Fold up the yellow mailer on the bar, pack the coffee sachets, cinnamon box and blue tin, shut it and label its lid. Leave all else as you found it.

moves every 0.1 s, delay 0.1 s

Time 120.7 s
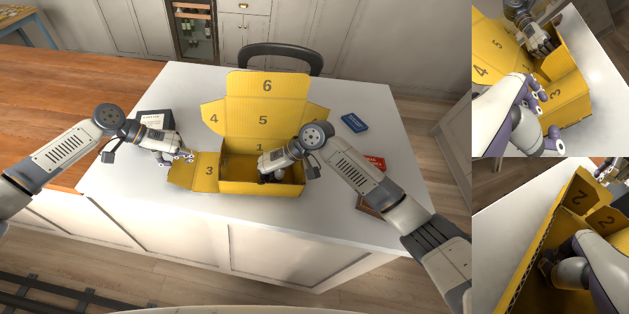C552 R529655344505600494400505506000t534565601i521542563m505540564r490538559l478538555e601615286 L459643353524597500403524499025t516480606i516424607m506457574r490460566l479461560e388597284 E500552

L499523502500500502500
L506514501500500504500
Rt500491510 L513503501
L517494501
L517479500500500498500
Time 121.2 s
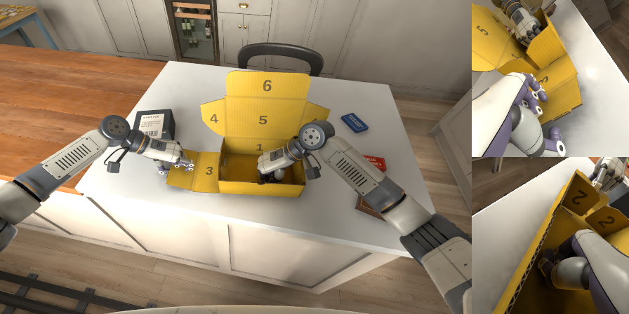C552 R529655344505600494400505506000t534565601i521542563m505540564r490538559l478538555e601615286 L459652353521598500402521499027t516482607i516424607m506457574r490460566l479461560e390600284 E500552

L515464500500500494500
L520450499500500491500
L530445498500500488500e498492505
L542446496500500487500
L551453495500500486500
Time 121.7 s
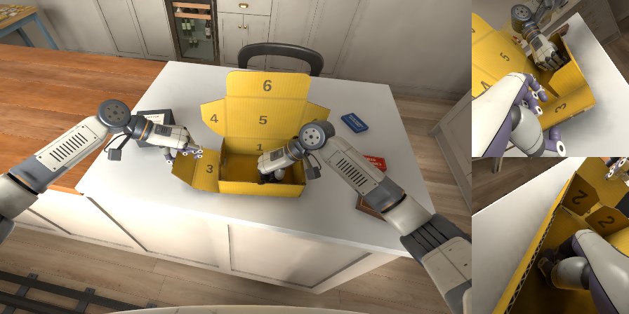C552 R530655344505600494400505506000t534566601i521542563m505540564r490538559l478538555e601615286 L470633351531595501405531499028t516483607i516424607m506457574r490460566l479461560e390597286 E500552

Rt500490510 L559465494500500486500
L563477493499500486500
L564493494499500487500e530519512
L559505496500500488500t500500499e532522508
L543515499500500488500e527525499
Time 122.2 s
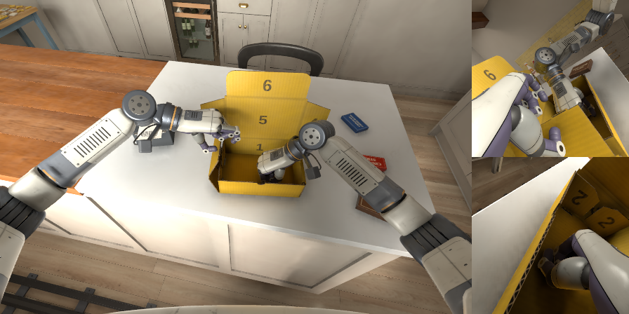C552 R529655344505600494400505506000t534566601i521542563m505540564r490538559l478538555e601615286 L500616348553585501415553499028t516482607i516424607m506457574r490460566l479461560e400602292 E500552

L524519500500499487500
L510521501500500484500
L504518501500500483500
L499506502500500494500
L492491503500499506500
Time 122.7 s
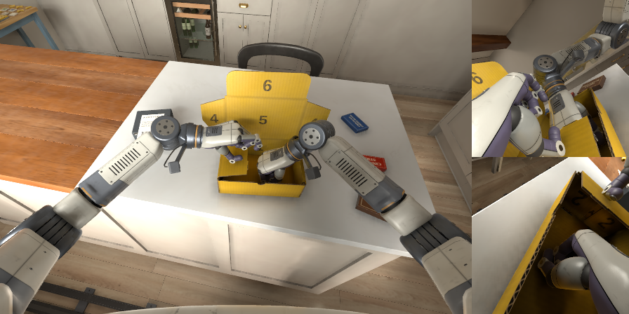C552 R530655344505600494400505506000t534566601i521542563m505540564r490538559l478538555e601615286 L513623347572570501430572499027t516482606i516424607m506457574r490460566l479461560e411616288 E500552

L473481505500500513500
L454482506500500514500t500501500e463466505
L443491507500500513500
L441503506499500511500
Rt500489510 L446513506499500508500t500501500
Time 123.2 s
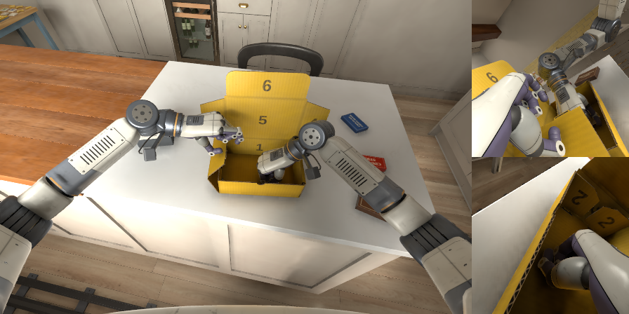C552 R529655344505600494400505506000t534566601i521542563m505540564r490538559l478538555e600615286 L497617348558581502419558499027t516482606i516424607m506457574r490460566l479461560e398605289 E500552

L452517507501501506500
L456506509506503503500
L459491512512505501500e485488493
L461487515516505500500
Rt499490510 L462494517515505499500
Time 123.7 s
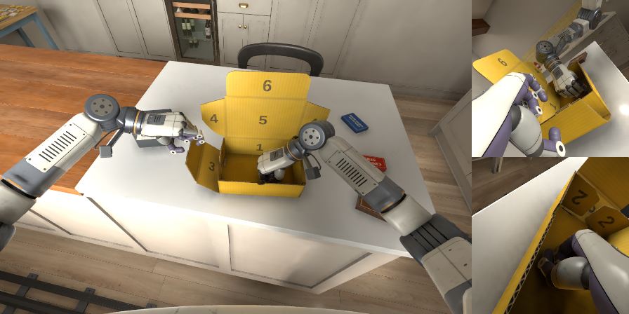C552 R529655344505600494400505506000t534565601i521542563m505540564r490538559l478538555e601615285 L472620351551585507414551506028t516483606i516424607m506457574r490460566l479461560e389599283 E500552

L468512518510504499500
L476528517505502500500
L485532515
L490526512
L495515507
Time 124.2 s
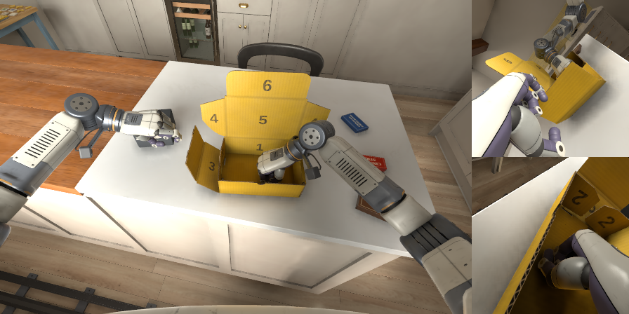C552 R529655344505600494400505506000t534565601i521542563m505540564r490538559l478538555e601615286 L457625359553583518415550519028t516483606i516424607m506457574r490460566l479461560e389600282 E500552

L498507503
Rt500490510
L500501502
hold
Lt500500501i500499502m500500501
Lt502504508i500493510m499499512r500501505l500501501
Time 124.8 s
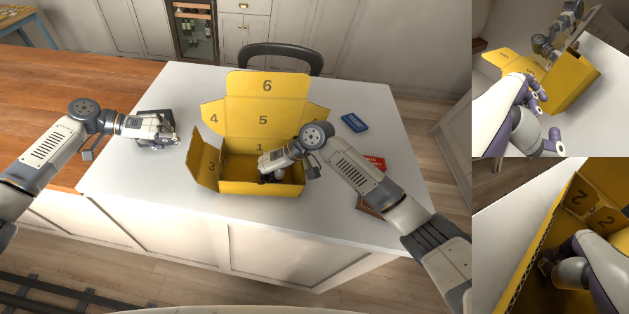C552 R529655344505600494400505506000t534565601i521542563m505540564r490538559l478538555e601615286 L456629360553583518415550519028t516483606i516424608m506457574r490460566l479461560e390601283 E500552

Lt503513515i501482516m498488532r499499525l501503513
Lt498523515i503477513m498459546r497473550l499491538
Lt498523508i505483506m499446537r498442548l494458546
Lm500456516r499442527l491438528
Lt499506499i502496500m500474502r500466506l495450505
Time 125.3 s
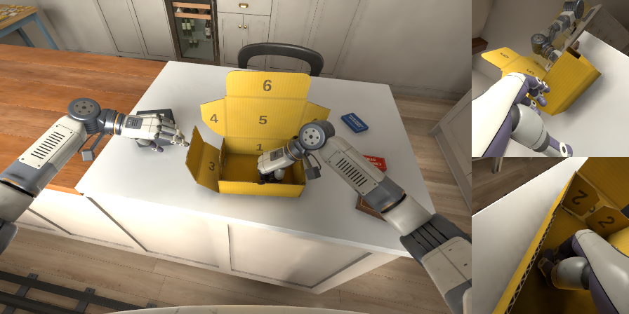C552 R529655344505600494400505506000t534565601i521542563m505540564r490538559l478538555e601615286 L456629360553583518415550519089t516508624i520397625m504411626r487421622l475437607e390601283 E500552

Lt499503499m500488499r500484498l499474493
Lr500491498l500489495
Lt500501500
hold
hold
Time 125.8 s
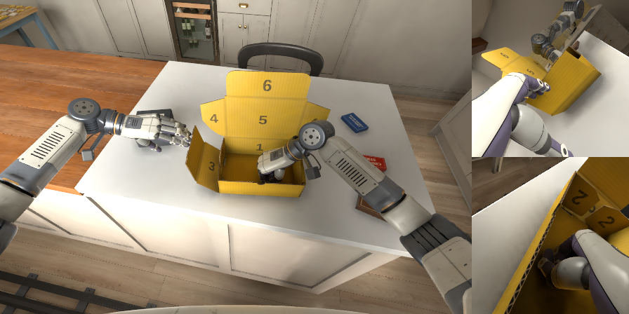C552 R529655344505600494400505506000t534565601i521542563m505540564r490538559l478538555e600615286 L456629360553583518415550519096t515512623i521396625m504394625r488394622l472397603e390601283 E500552

hold
L519495502500501498500t500497501i500501500m500501500r500503500l500501500
L537489501499502497500t500489503i500505502m500504501r500505500l500502501e510503509
L543489500499502495500t500497501i500502500m500501500e512505510
L539493500499501494500t500487502i500505501m500505500r500505500l500501501e512507507
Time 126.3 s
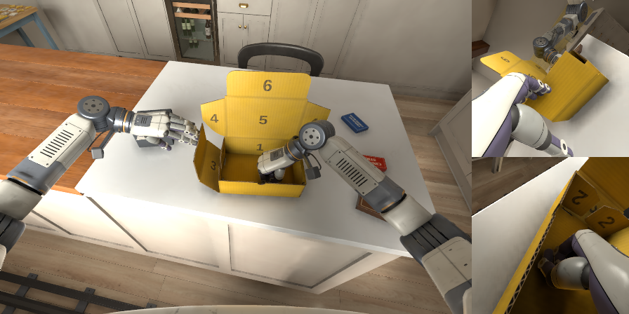C552 R530655344505600494400505506000t534565601i521542563m505540564r490538559l478538555e601615286 L465626360555582516417552520093t515506625i521400626m504396626r488398622l472400605e392602284 E500552

L535496499500501494500t501474502i500513502m500509500
Rt500489511 L534497499500502494500t501468502i500517502m500511501r500504500l500502501
L534501499499502494500t501467497i500519500m500511500
L534505499499501495500t501482497i500510499r500503500l500503501
L533507499499501496500t499515497i500499497m500510499r500515500l500510503
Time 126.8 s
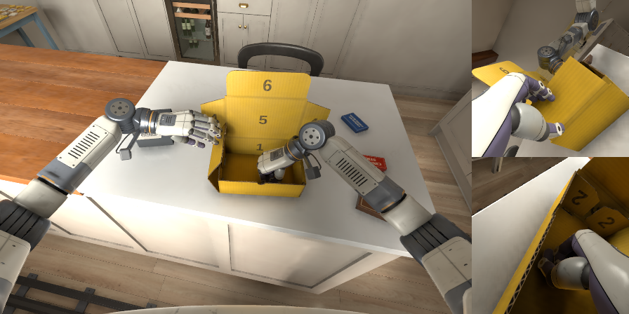C552 R529655344505600494400505506000t534566601i521542563m505540564r490538559l478538555e601615286 L483624359564576514423561521038t516469626i521421628m504410626r488403621l472403606e400607288 E500552

L531508499t499515499i500503497m500514499r500521500l500516503
L524508499501499504500t499523500i501490498m499500500r500505500l500505502
L516508499501497511500t500511500i501492499m500498500r500499500l500501500e497491506
L512507499501496516500t500512500i501485499m500490500r500491500l500494499
L511508499501496516500t500505500i500491500m500496500r500496500l500497500
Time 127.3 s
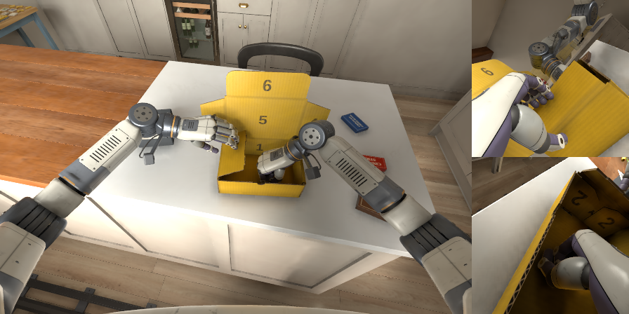C552 R529655344505600494400505506000t534566601i521542563m505540564r490538559l478538555e600615286 L495628357558580516419555520060t515490625i521415624m504416625r488415622l472414609e405609290 E500552

L509509500501496514500i500494500
L505510501501497511500t500499500i500502501r500502500l501502500
L502510501501498509500t500492500i500509501m500502500
L502511501501498509500t501482499i499515501m500505500r500504500l500503500
L502511501501498509500t502470495i499521499m500508499
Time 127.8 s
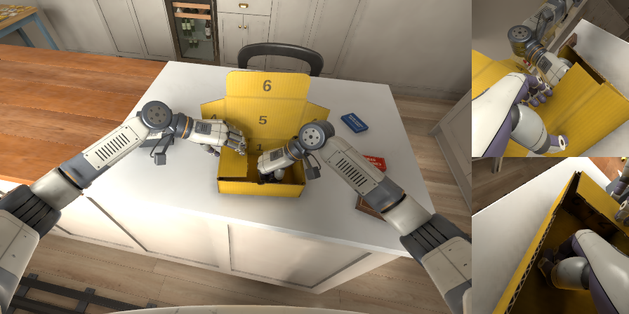C552 R529655344505600494400505506000t534566601i521542563m505540564r490538559l478538555e600615286 L497632357539590520408537516063t515490625i521411625m504413625r488414622l473412609e403604294 E500552

L502511500500498508500t503460489i499525497m500511498r500504500l500504500
L503510500500498506500t503468491i500517498m500507499
L505510500500499505500t503483497i500504500m500501500l500501500
Rt500491509 L507510499500500504500t502500501i500495501m500496501r500499500l500498500
L507511499499500504500t501505502i500496501m500499501r500501500l500501500
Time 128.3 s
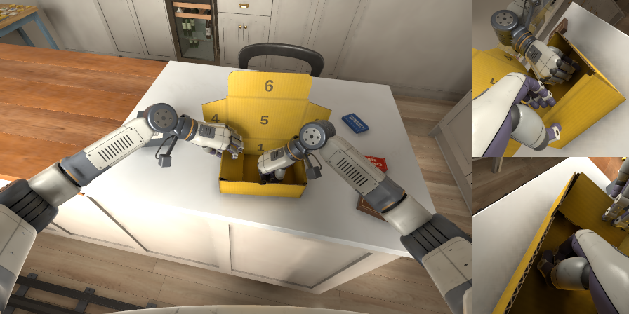C552 R530655344505600494400505506000t534564602i521542563m505540564r490538559l478538555e602615286 L496636357527594523404525513032t513473622i520430624m504423624r488418622l473416609e404601296 E500552

Rt500492509 L505511500499500504500t501503501m500503500r500504500l500504500
L502510501500499504500t502501500i501499500m500504500r500505500l500505500
L500509501500499503500t502500500m500504500r500505500l500505500
Rt500490510 L499509501500499503500t502491499i500505500m500500501r500508500l500507500
L498507502500499504500t502477494i500513498m500503499
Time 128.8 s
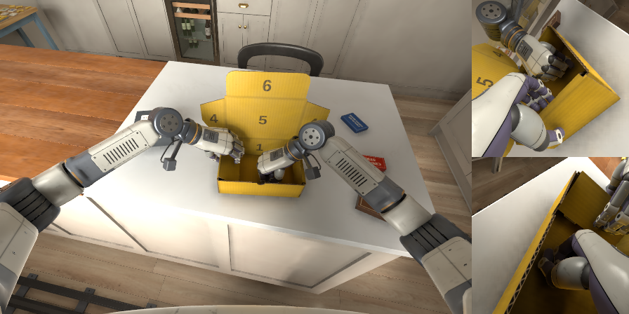C552 R529655344505600494400505506000t534566601i521542563m505540564r490538559l478538555e601615286 L496640356520595523402518512040t515480624i521424625m504426625r488423622l473422609e403601297 E500552

L498505502501499504500t503463487i500521495m500507498
L499503502501499504500t504462483i500521493m501509497
L501502502501500503500t505464484i499518494m501509498r500501500l500502500
L503501501500500503500i499518494m500507499r500505500l500506500
L503501501500500504500i499519494m500506500r500506500l500506500
